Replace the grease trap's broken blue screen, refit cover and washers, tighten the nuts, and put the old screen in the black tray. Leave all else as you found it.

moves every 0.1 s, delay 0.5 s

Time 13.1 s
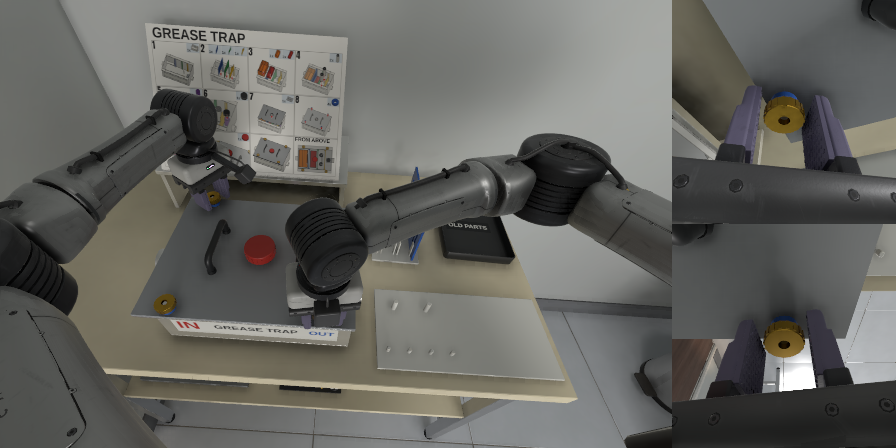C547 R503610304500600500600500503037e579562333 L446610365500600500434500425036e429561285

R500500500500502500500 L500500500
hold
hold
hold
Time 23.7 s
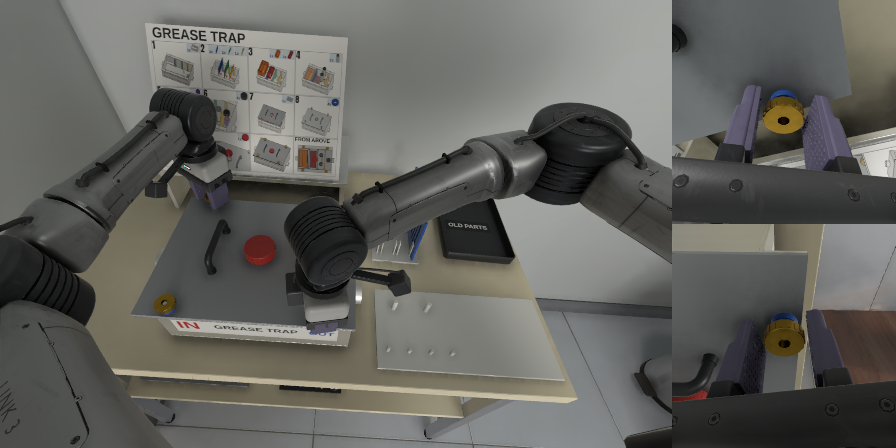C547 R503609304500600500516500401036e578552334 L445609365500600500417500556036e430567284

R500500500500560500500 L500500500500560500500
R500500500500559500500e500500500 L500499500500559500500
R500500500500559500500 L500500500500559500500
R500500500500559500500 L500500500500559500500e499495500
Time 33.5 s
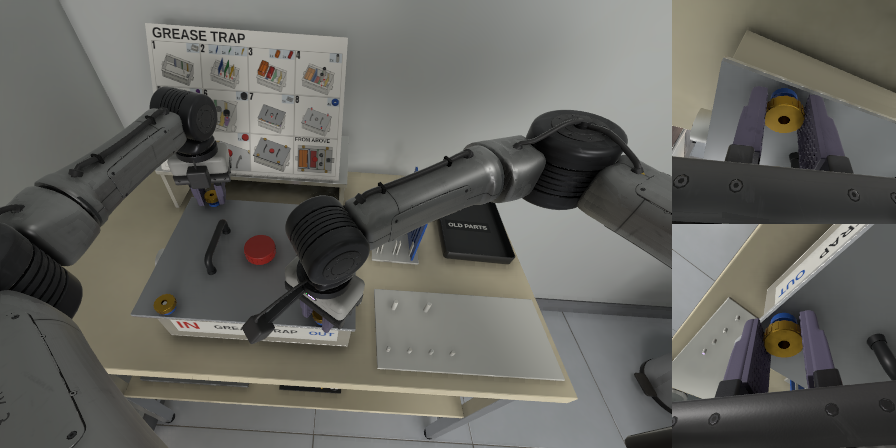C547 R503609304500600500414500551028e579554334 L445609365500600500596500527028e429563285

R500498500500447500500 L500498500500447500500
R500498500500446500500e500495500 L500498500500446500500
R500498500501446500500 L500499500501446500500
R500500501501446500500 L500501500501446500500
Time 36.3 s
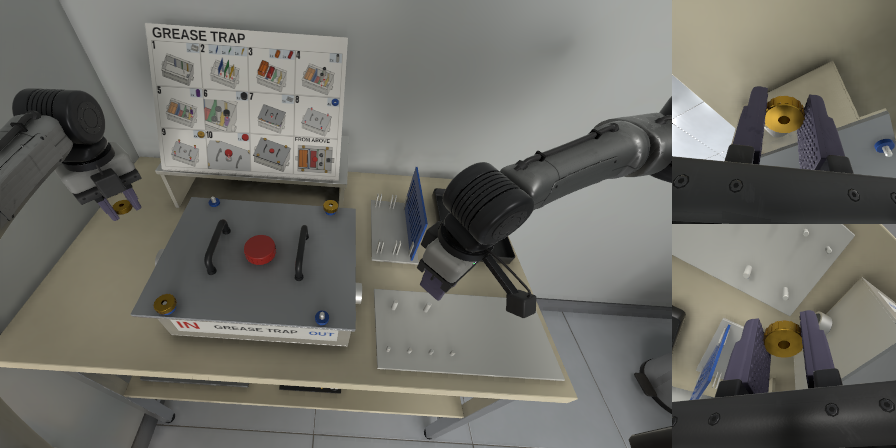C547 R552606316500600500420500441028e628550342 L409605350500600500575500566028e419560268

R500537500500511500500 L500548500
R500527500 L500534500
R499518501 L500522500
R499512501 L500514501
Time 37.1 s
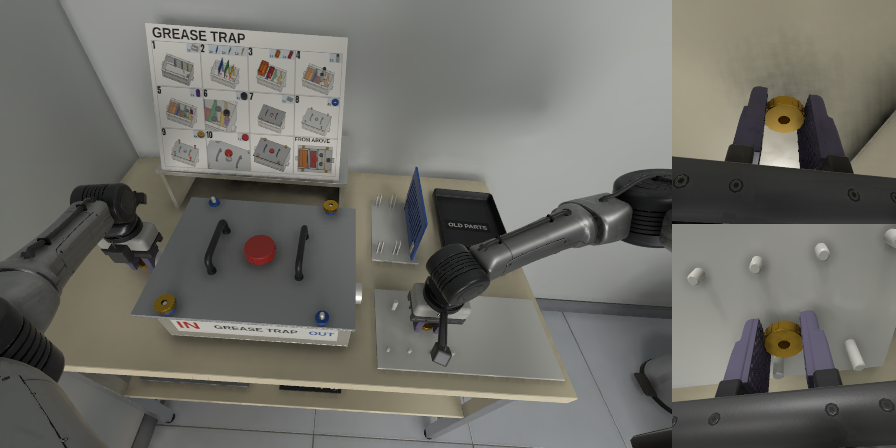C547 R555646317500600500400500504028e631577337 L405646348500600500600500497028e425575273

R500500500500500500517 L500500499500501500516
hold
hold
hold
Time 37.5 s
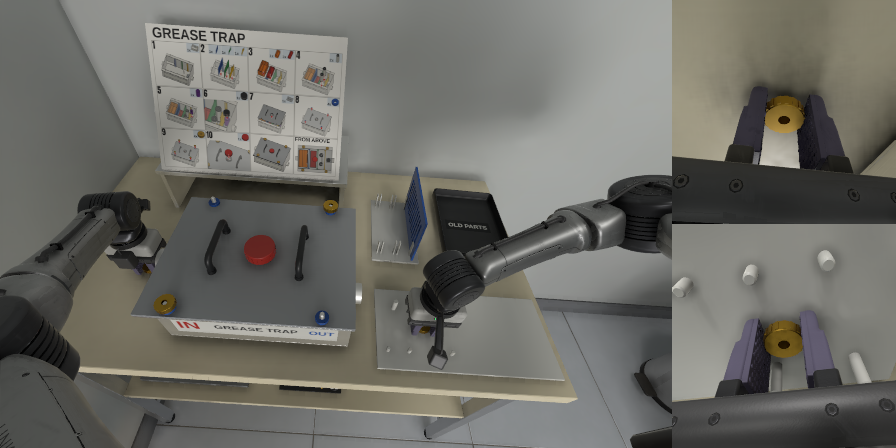C547 R555649317500600500400500504028e631579336 L405650348500600500600500497028e426577274

hold
hold
R500498500 L500498500
R500489500 L500490500
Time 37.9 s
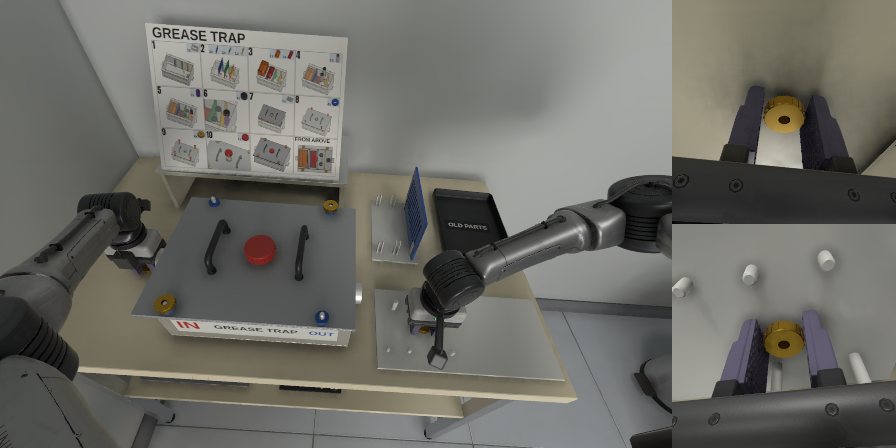C547 R555649317500600500400500504036e631579337 L405650348500600500600500496037e426577274

R500477500500500500492 L500479501500500500492
R500458501 L500462501
R500443501 L500448501
R500435501 L499440500
R498435499e499458508 L500439500
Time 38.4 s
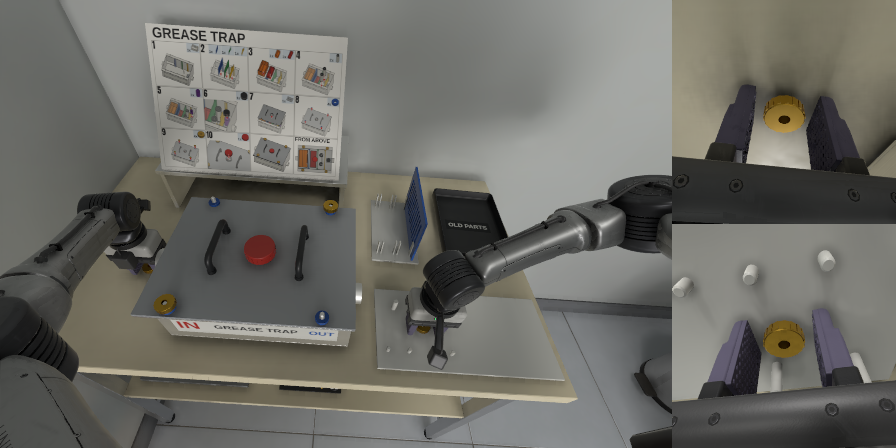C547 R555649317500600500400500504045e631579337 L405650348500600500600500496044e426577274

R490439497 L502439501
R478446494 L507442503500500500500e495476499
R460464489 L523456510e500484506
R445483484 L542473518e505491514
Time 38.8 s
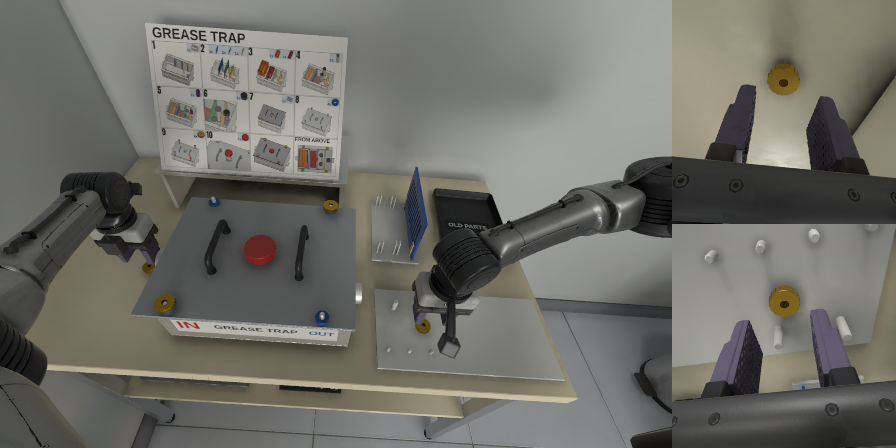C547 R555632317499600500400499504038e633569339 L405635348500600500600500496044e422571270

R438495481 L554488524
R437498482 L556495525
R437499482 L555499524
R439501483 L551501522
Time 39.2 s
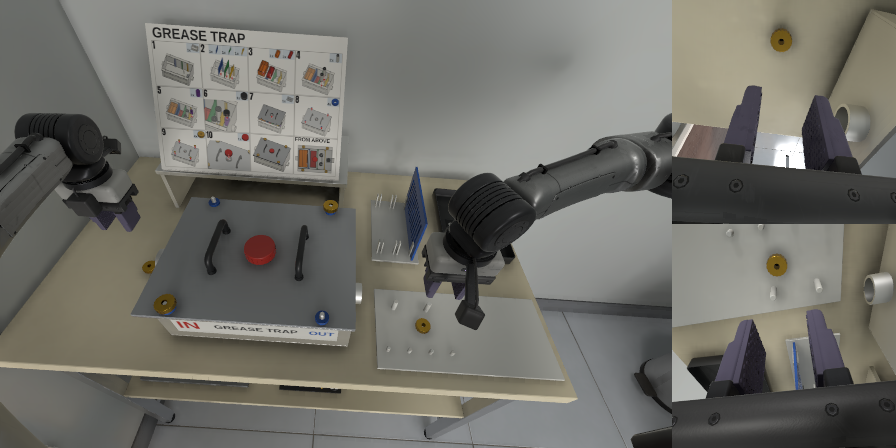C547 R551606316500600500400500504037e628553342 L407609349500600500600500496036e418561268

R451504486 L539505517
R465508490 L526510512
R482515495 L513516506
R493521498 L505520501
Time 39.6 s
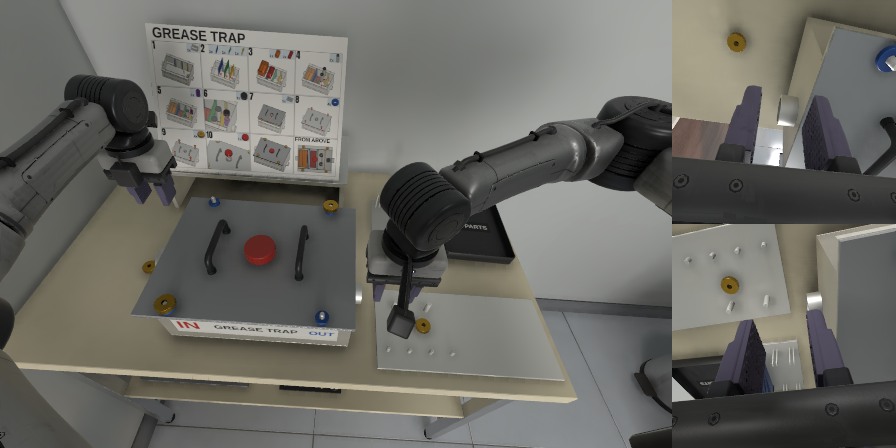C547 R526601310500600500400500504037e601552341 L427601357500600500600500496036e422559275

R499521500 L501519500
R500518500 L500516500
R500510501e501503500 L500509500
Re500499500
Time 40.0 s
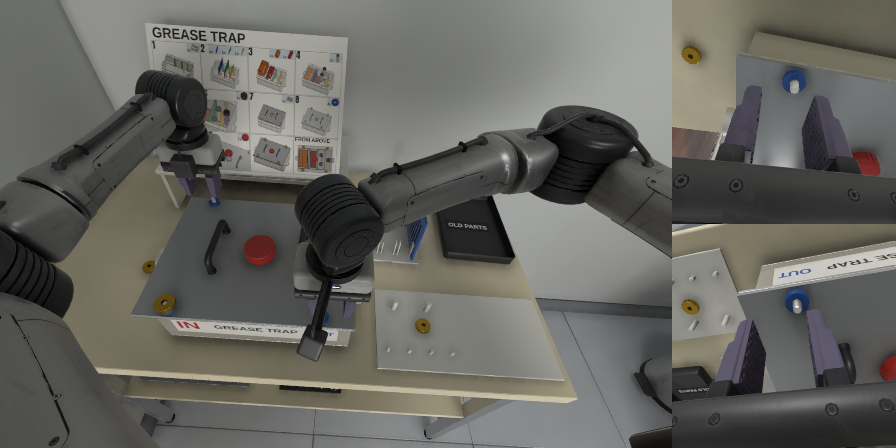C547 R505603304500600500400500504037e581553335 L444603364500600500600500496036e428561284

hold
R500500500 L499500500
hold
L500501500
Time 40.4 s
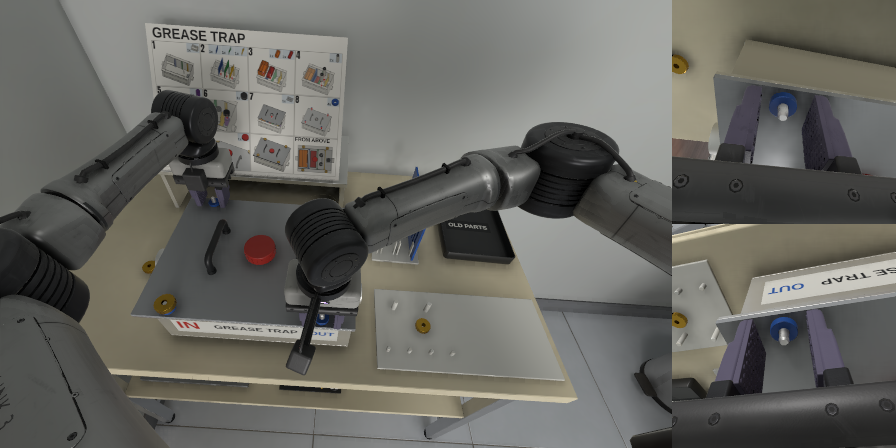C547 R503611304500600500400500504037e579558333 L446611365500600500600500496036e429565285

R500501500500500500464 L499501500500500500464
hold
hold
hold
hold
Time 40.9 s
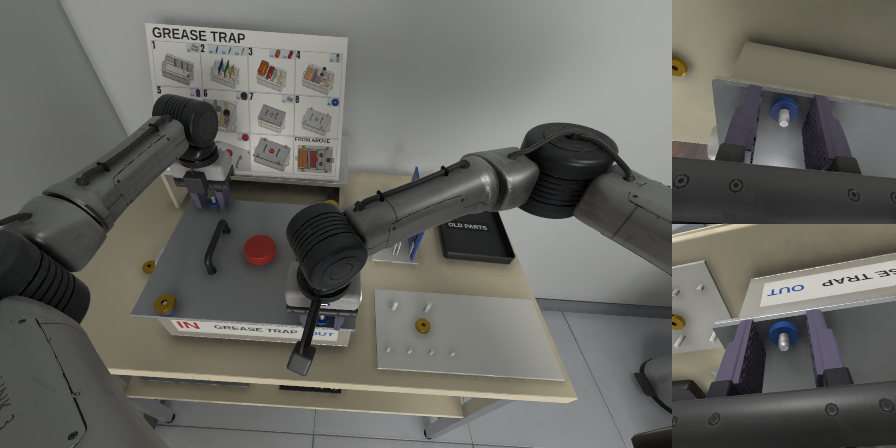C547 R503612304500600500400500504037e579558333 L445612365500600500600500496036e429565284

hold
hold
hold
R500498500 L500499500
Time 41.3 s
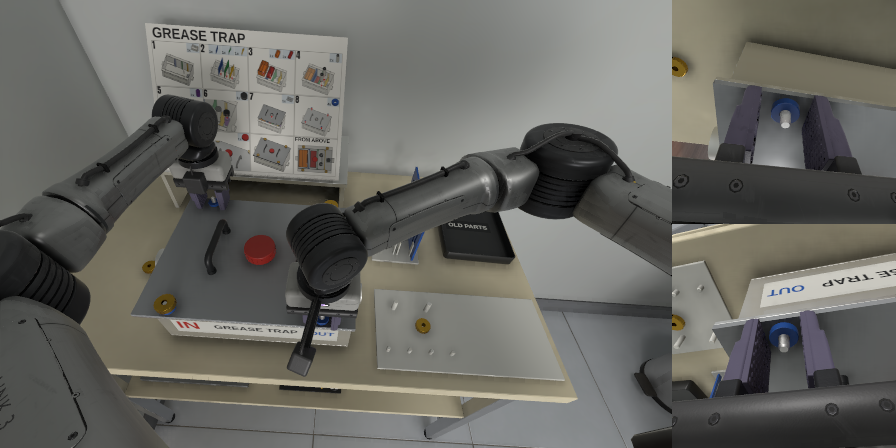C547 R503612304500600500400500504023e579558333 L445612365500600500600500496034e429565284

R500492500 L500491500
R501484500 L499482500
R504477502 L495476497e495487497
R510476505 L487476490
R526484510 L472484478
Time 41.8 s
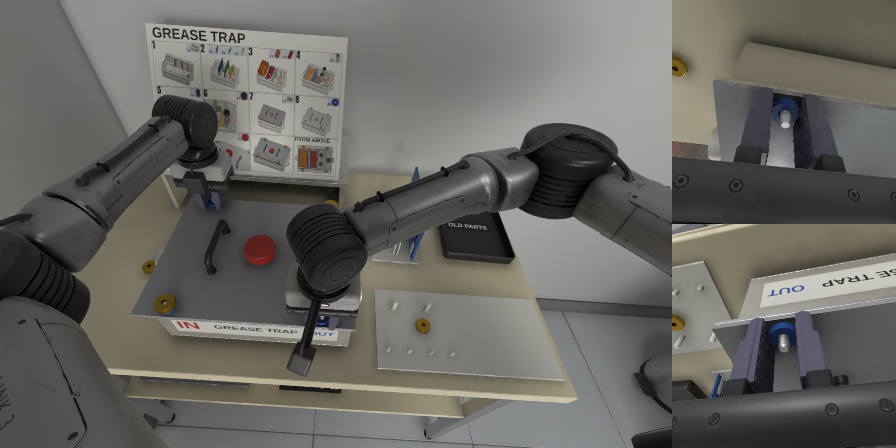C547 R503612304500600500400500504021e579558333 L445612365500600500600500496021e429565284

R542493515 L459495468
R552498519 L451500462
R555501521e556496515 L450501460
R554506521 L450501461
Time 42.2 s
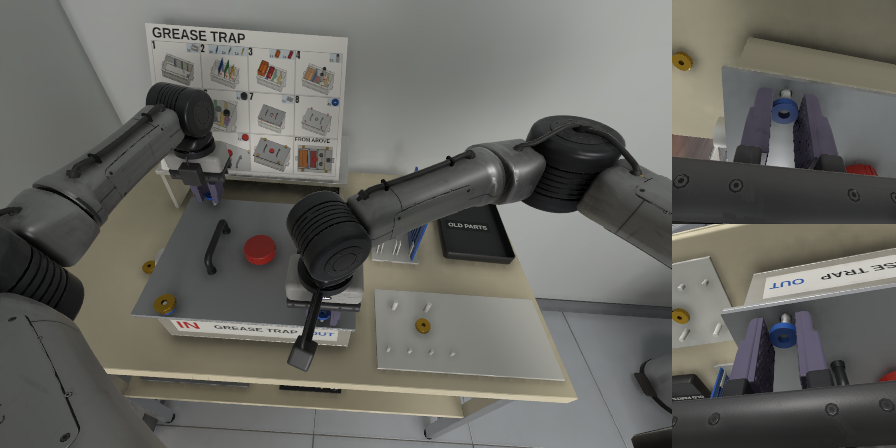C547 R504606304500600500400500504021e580555334 L445606364500600500600500496021e428562284

R550514519 L452506463
R536532514 L462524471
R521548508 L474545480e496506484
R509557503 L487558490
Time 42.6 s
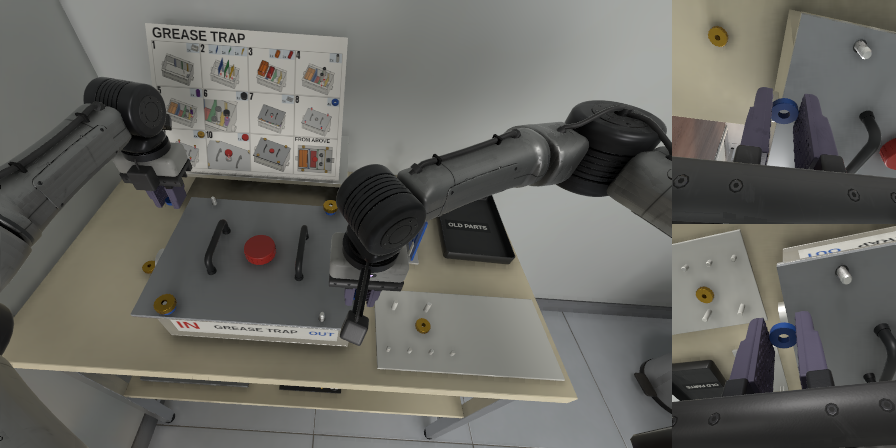C547 R520601310499600500400499504021e596552340 L428601352500600500600500496021e420560271

R503558501 L495561496
R500557501 L500563500
R500554500 L500561500
R500543500e496522493 L500549500
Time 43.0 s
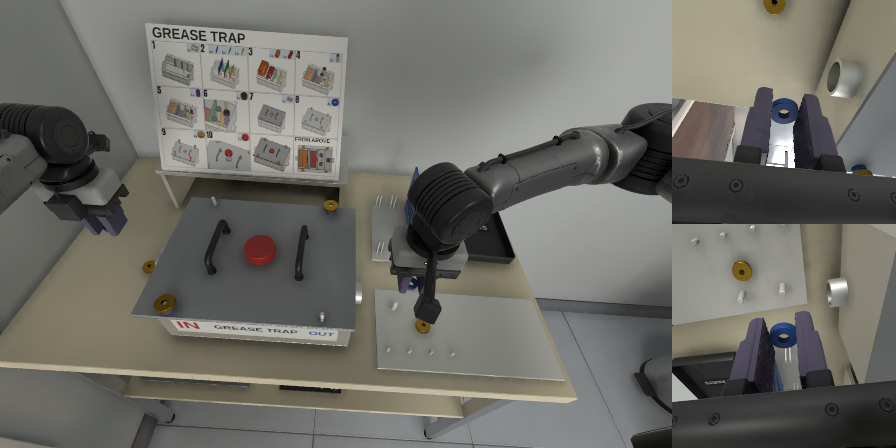C547 R540608317499600500400499504021e617555343 L408606338500600500600500496021e414559256

R500531500e497514495 L500537500
R499521500 L500524501
R500514500 L500515500
R500506500 L500507500
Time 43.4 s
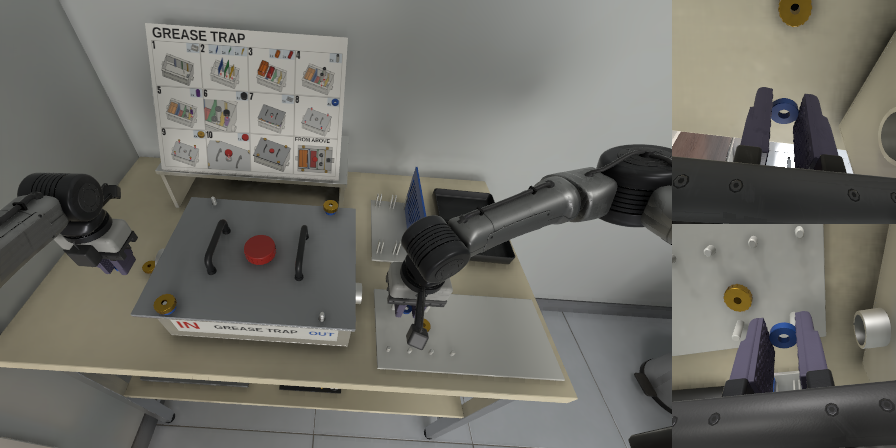C547 R542633318500600499400500504021e619570340 L405632335500600500600500496021e415566256

hold
hold
L500500500
hold
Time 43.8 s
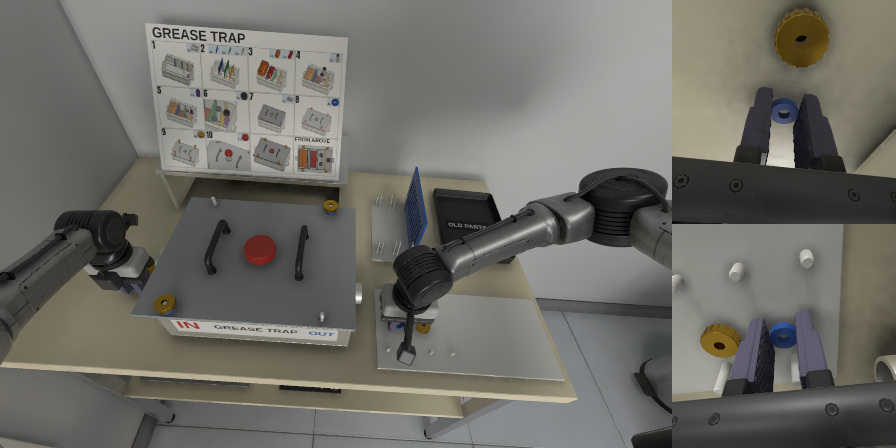C547 R542648318500600500400500504021e618578338 L405649335500600500600500496021e418573260

hold
hold
R500500500501500500515 L500500500500500500515
hold
R500500500500500500500
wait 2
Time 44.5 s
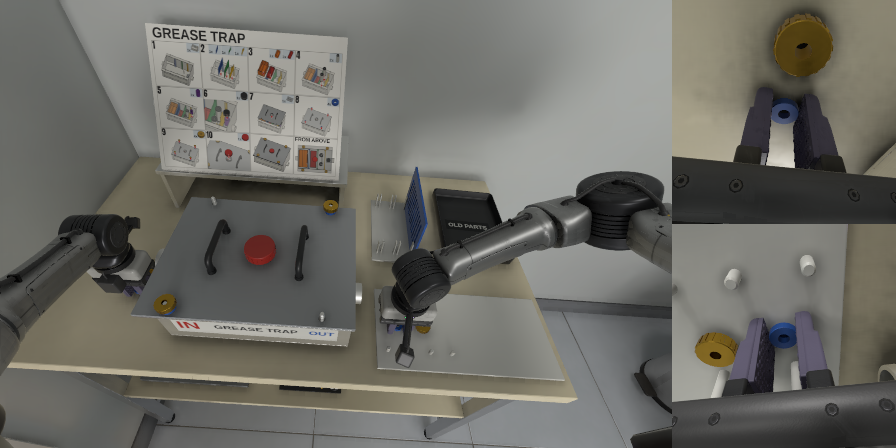C547 R542649318500600500400500504021e618579337 L405651335500600500600500496021e419574260

hold
R501497500 L500497500
R501487499 L500491500
R500472500500500500512 L500481500
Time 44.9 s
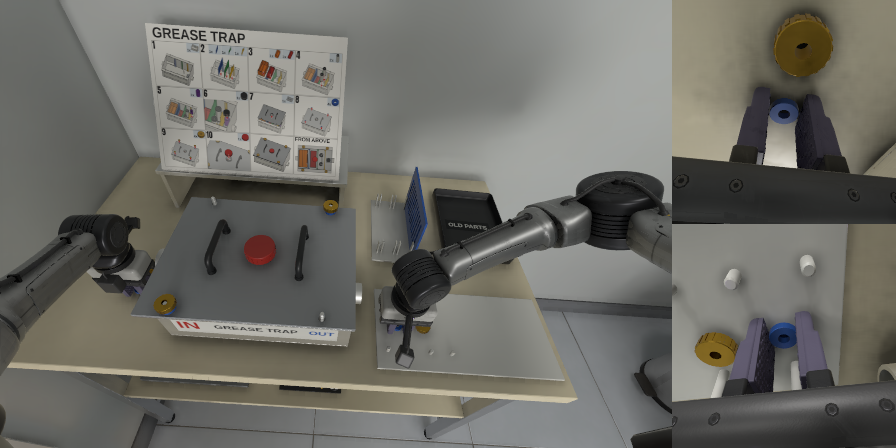C547 R542649318500600500400500504025e618579337 L405651335500600500600500496029e419574260

R499454500 L500467500
R499443500500505500500 L500456501500500500512
R500442500500517500500 L500450501
R500448500500531500500 L500450500500506500500
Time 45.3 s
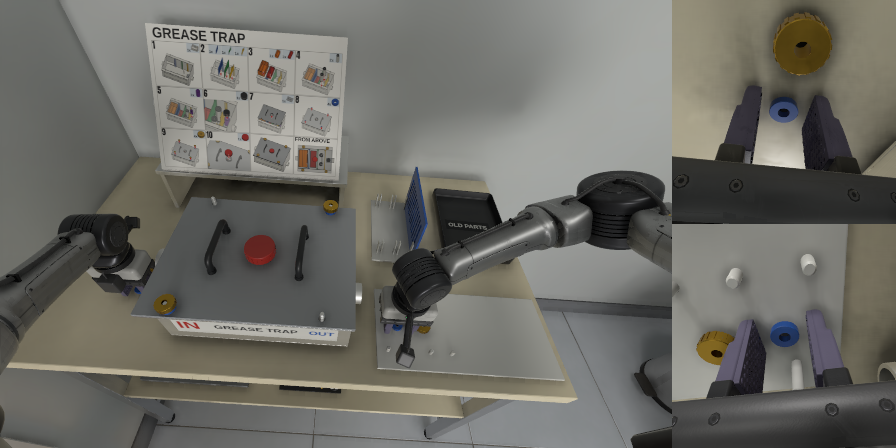C547 R542648318500600500400500504036e618578337 L405650335500600500600500496036e419574260

R500455500499545500500e503479504 L500454499500521500500
R499461501499553500500e501483503 L500458500500535500500
R495467506499556499500 L500462501499542500500
R490474511500557499500 L502466498499544500500e497485497
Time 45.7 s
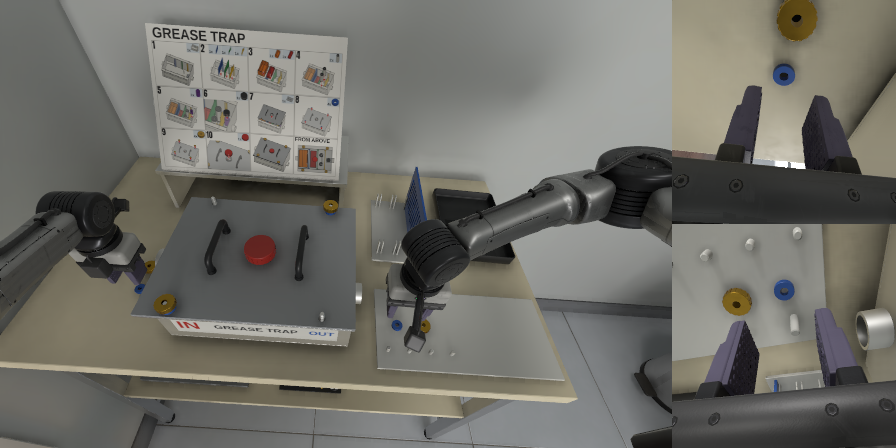C547 R542628318499600501400499509048e619569340 L405635335500600500600500496036e416569257

R485482517500556500500 L508471494500545500500
R482489520500556500500 L514477490500545499500
R482494521500557500500 L519485487500546500500
R481497521500556500500 L521491485500545500500
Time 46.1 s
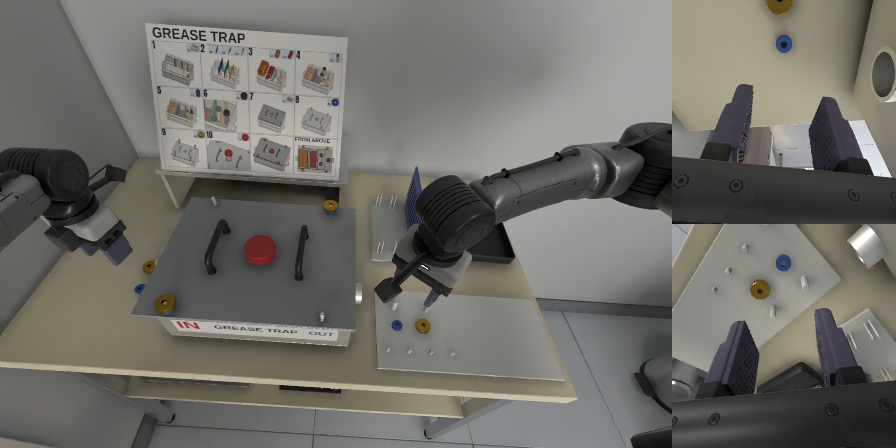C547 R542609318499600500428499569048e620560342 L405615335500600501592501461048e414562254

R481499521500556500500 L522495484499545500500
R481500521500556501500e485502498 L523498484499545500500
R482500521500556501500e485501498 L523499484500545500500
R482500521500556500500e484500498 L523500483500545499500
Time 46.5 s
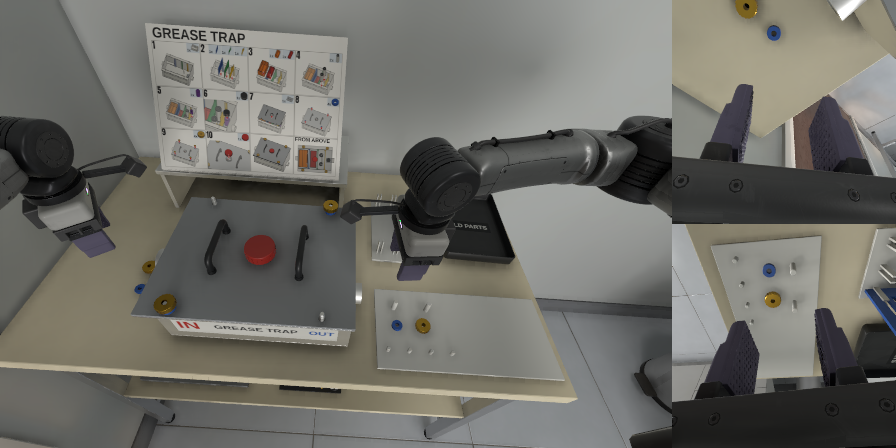C547 R536602326500600500504500600048e616558342 L409603332500600500548500412048e412556251

R481500521500556500500e482502497 L523501483500546499500
R480499522501556500500 L523500483500545500500
R481500523501556500500 L524500483500545500500
R480500523500556500500 L525500482500545500500
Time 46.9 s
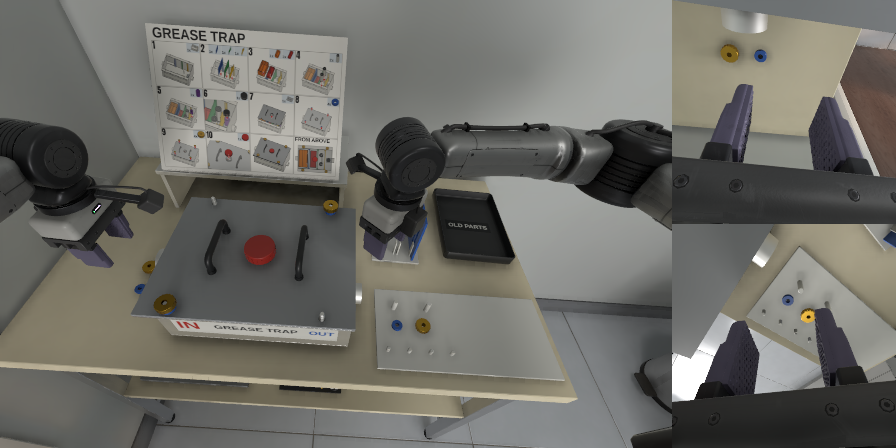C547 R528601335500600500577500564048e610559342 L418601325499600500483500402048e411555244

R479500524500556500500 L526500482500544500500
R478500525501555500500e473497493 L526501482499541500500
R477501526501553500500e472496491 L524503483499535500500
R479504525501548501500e473499490 L519508487500528499500
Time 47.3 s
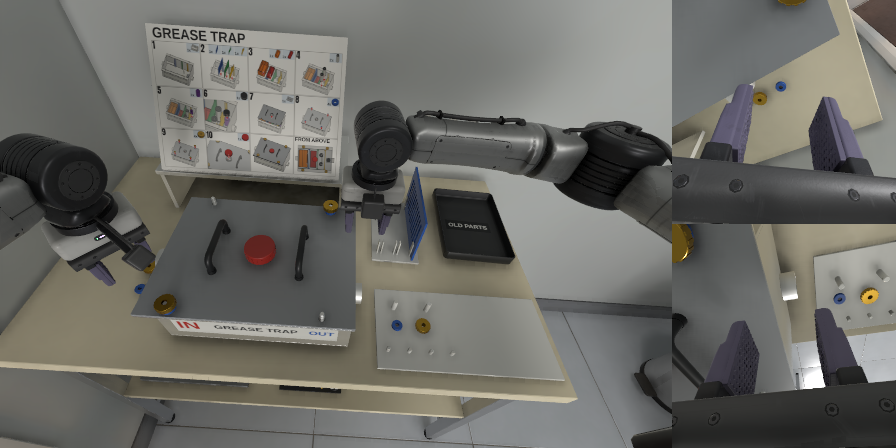C547 R520601345500600500599500486048e602560341 L428601317500600500425500434048e410553238

R485512517500538501500e480505491 L510514492500520499500
R491518509500525500500e487508493 L504518497500512500500
R496519504501512500500 L502517499500505500500
R499516502 L501512500
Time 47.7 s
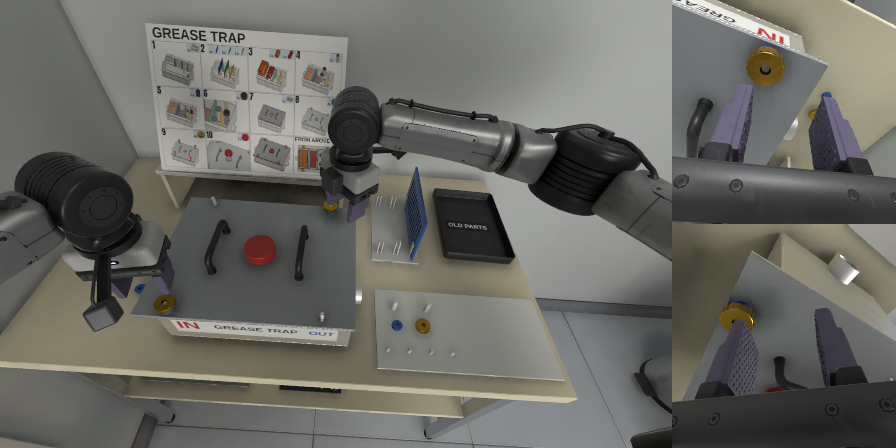C547 R511601355500600500557500418048e592561338 L439602309499600500400499491048e409552234

R500509500
hold
hold
R500499500500500500488 L499500500500500500488
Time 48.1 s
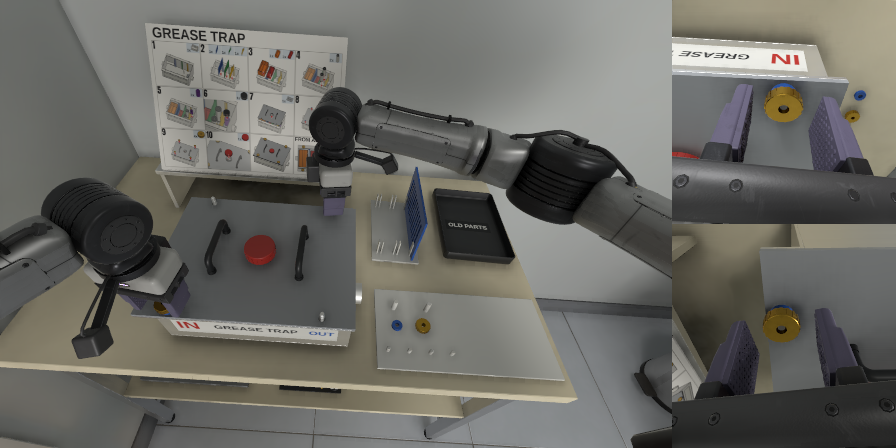C547 R505607362500600499511499401048e582562334 L443608306500600500402500518048e409553232

hold
hold
hold
R501500501500500500464 L500500500500500500464
hold
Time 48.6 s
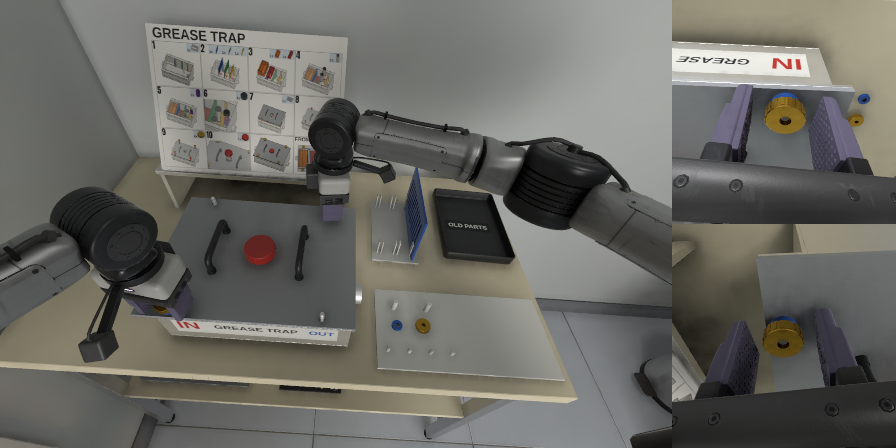C547 R505610362500600500510500401048e582564334 L443610306500600500402500518048e409554232

R500500500
hold
R500500500500498500500 L500500500500498500500
R500500500500481500500 L500500500500480500500
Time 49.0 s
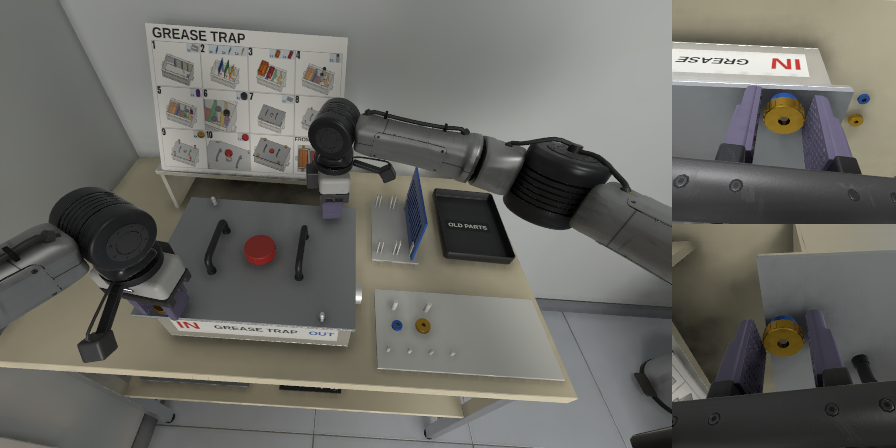C547 R505610362500600500510500401036e582564334 L443610306500600500402500518036e409554232

R500500500500458500500 L500500500500457500500
R500500500500444500500e501494501 L500500500500445500500
R500500500500441500500 L500500500500442500500
R500500500500442500500 L500500500500442500500
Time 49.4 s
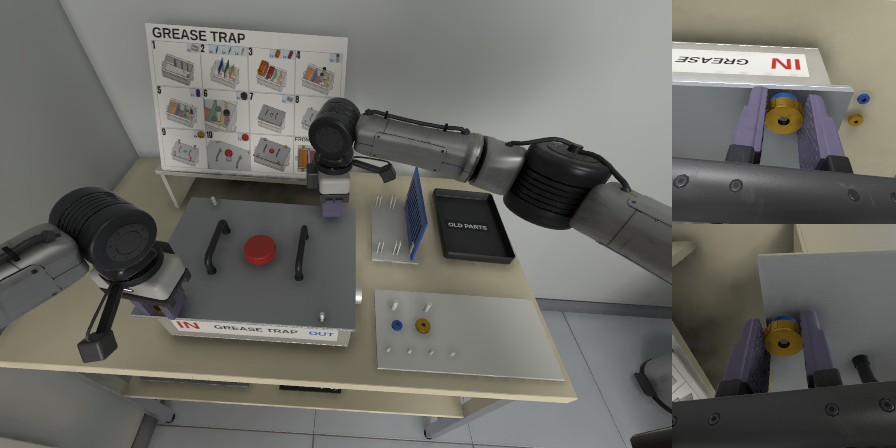C547 R505610362500600500510500401028e582564334 L443610306500600500402500518028e409554232

R500500500500442500500 L500500500500441500500
R500500500500441500500e501494501 L500500500500441500500
R500500500500441500500 L499500500500442500500e499496500
R500500500500442500500 L499500500500442500500
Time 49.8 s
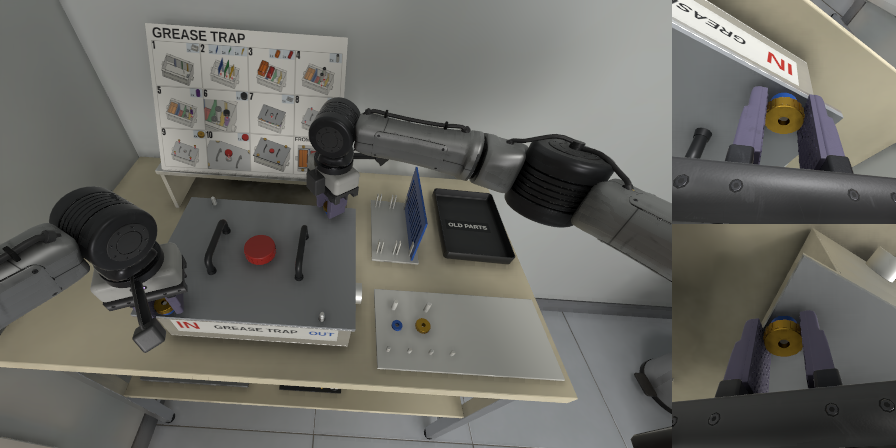C547 R505610362500600500566500425028e582563334 L443610306500600500410500457027e409554232

R500500500500442500500 L499500500500441500500
R500500500501442500500 L499500500500441500500
R500500500500441500500e500495501 L499500500500441500500
R500500500500441500500 L499500500500441500500
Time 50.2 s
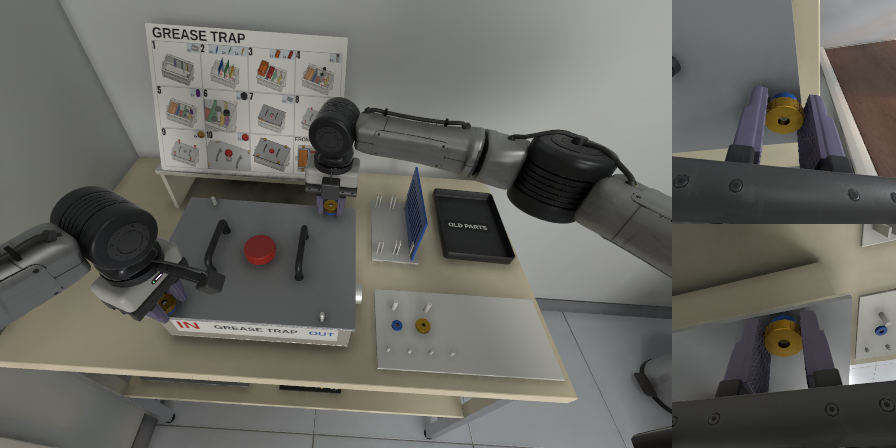C547 R505610362500600500600500502028e582561334 L443610306500600500474500403027e410554232

R500500500500441500500 L499500500500442500500
R500500500500441500500 L500500499500442500500
R500500500500441500500e501497500 L500500499500441500500
R500500500500442500500 L500500499500442500500
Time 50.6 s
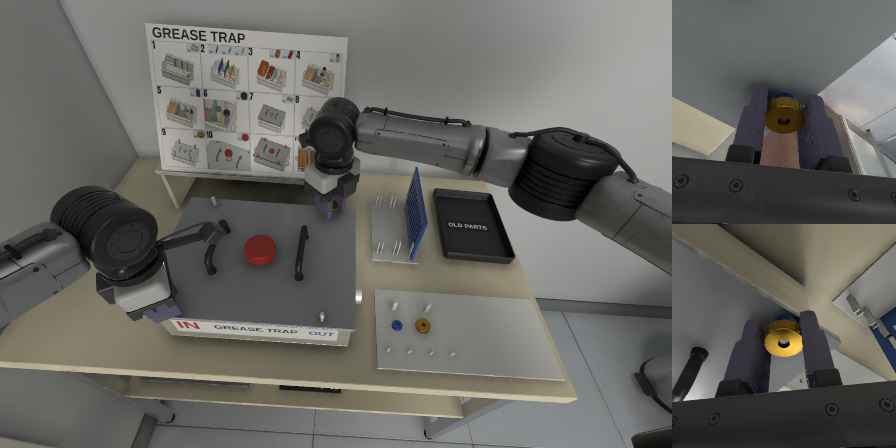C547 R505610362500600500564500577028e582560334 L443610306500600500557500418027e409553233

R500500500500442500500 L500500499500442500500
R500500500500442500500e502496500 L500500499500441500500
R500500500500442500500 L500500499500441500500
R500500500500442500500 L500500500500442500500
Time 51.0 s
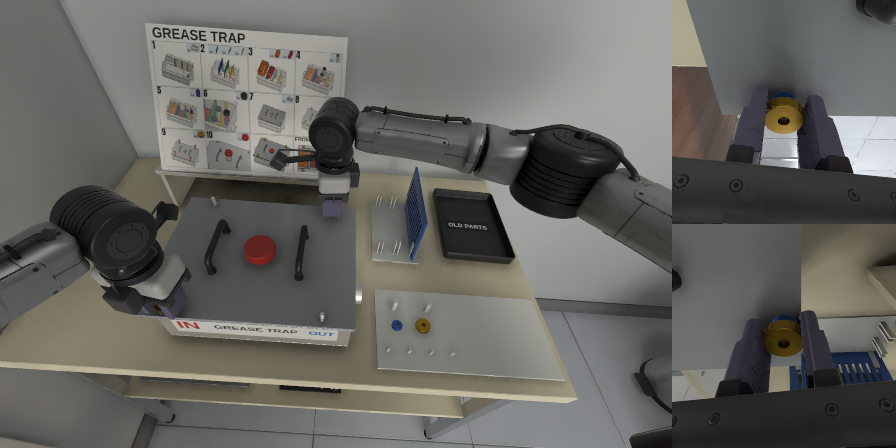C547 R505610362500600500482500598028e582559335 L443610306500600500599500490027e409554232

R500500500500441500500 L500500500500442500500
R500500500500441500500e502497500 L500500500500441500500
R500500500500441500500 L500500500500441500500
R500500500500442500500 L500500500500442500500e499497499
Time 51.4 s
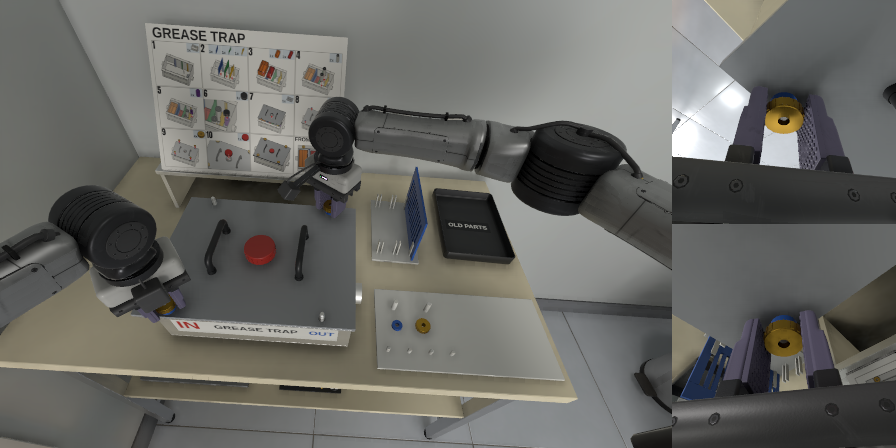C547 R505610362500600500414500551028e582558335 L443610306500600500572500569027e410554232

R500500500500443500510 L500500500500444500510
R500500500500461500509 L500500500500461500508
R500500500500484500500 L500500500500483500500
hold
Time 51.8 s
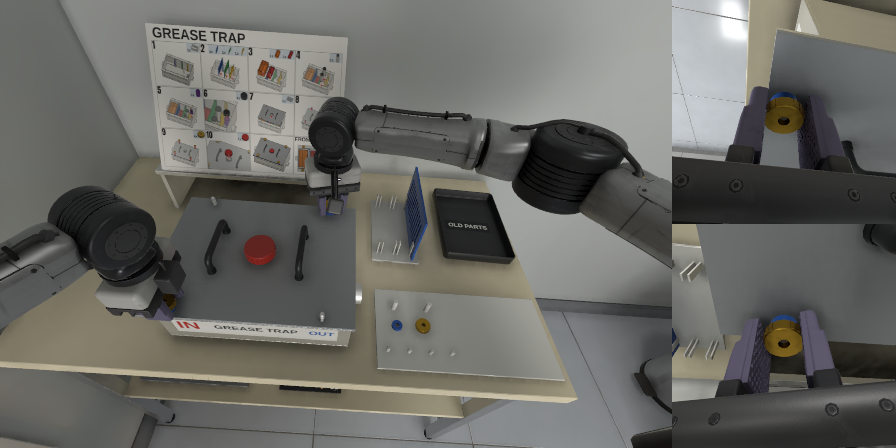C547 R505610362500600500406500467028e582557335 L443610306500600500494500600027e410554232

hold
hold
R500500500500501500500 L500500500500502500500
R500500500500519500500e501497500 L500500500500520500500
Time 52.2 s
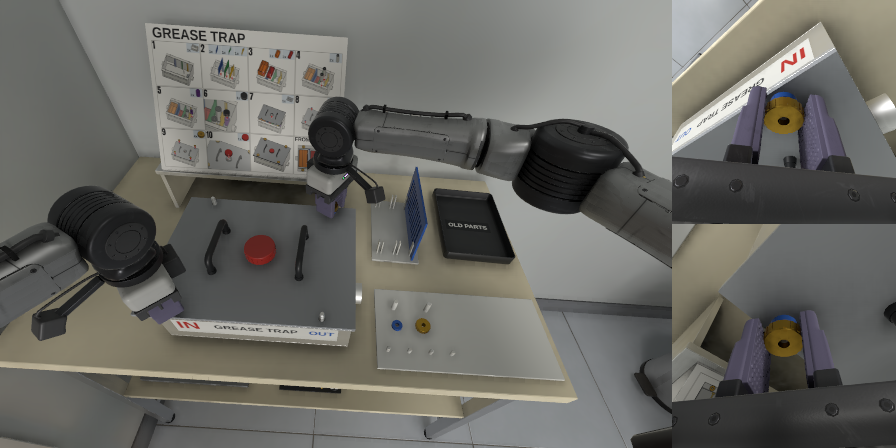C547 R505610362500600500446500416028e582557335 L443610306500600500434500575034e409554232

R500500500500543500500 L500500500500543500500
R500499500500556500500 L500500500500555500500
R500500500500559500500 L500500500500558500500
R500500500500559500500e501499500 L500500500500559500500
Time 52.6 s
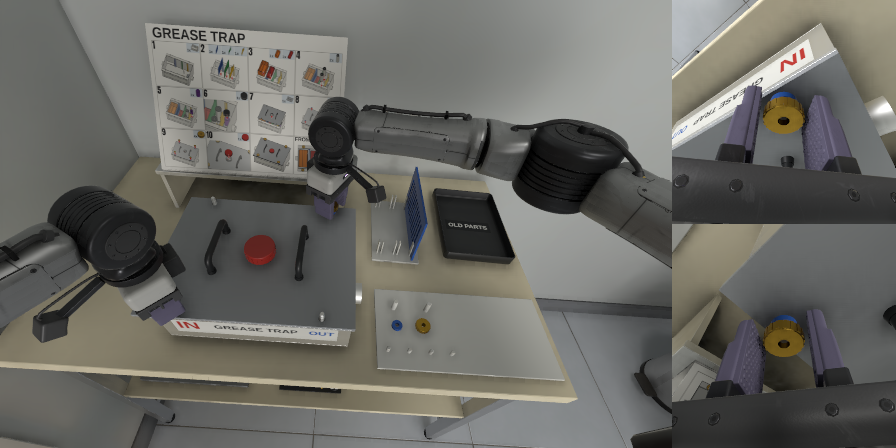C547 R505610362500600500447500415037e582557335 L443610306500600500433500574035e409554232

R500500500500559500500 L500500500500559500500
R500500500500559500500 L500500500500559500500
R500500500500559500500 L500500500500559500500
R500500500500559500500e500501500 L500500500500559500500
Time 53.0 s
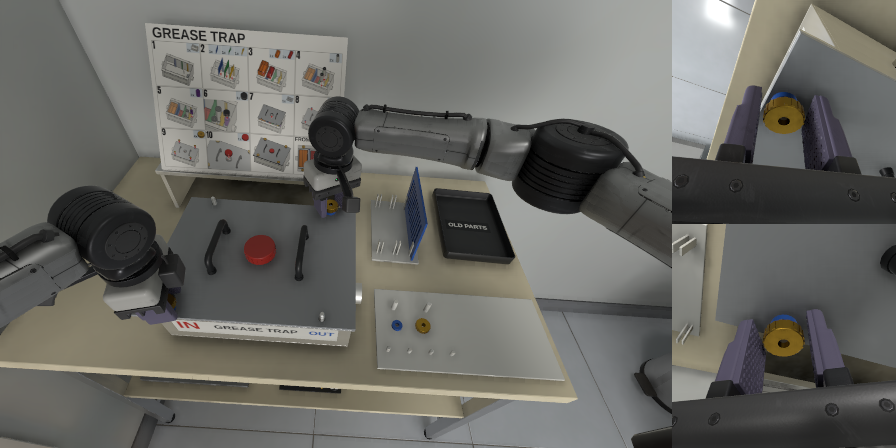C547 R505609362500600500407500462037e582557335 L443610306500600500489500599035e409554232

R500500500500559500500 L500500500500559500500
R500500500500559500500 L500500500500559500500e500497502
R500501500500559500500 L500500500500559500500
R500500500500559500500 L500500500500559500500
